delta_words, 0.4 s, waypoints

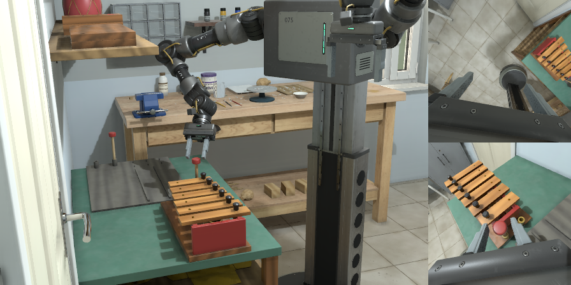R -81 558 1676, -16 69 -70, -97 1 22, 48. L 322 197 1163, 0 100 0, -72 0 70, 110. Base. Camera 740, -1 29 96, 100 3 0

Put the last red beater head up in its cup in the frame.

R left 48 up 40 away 48 tipaway 4 cw 11 tipright 1 open 8 L down 1 B501500500
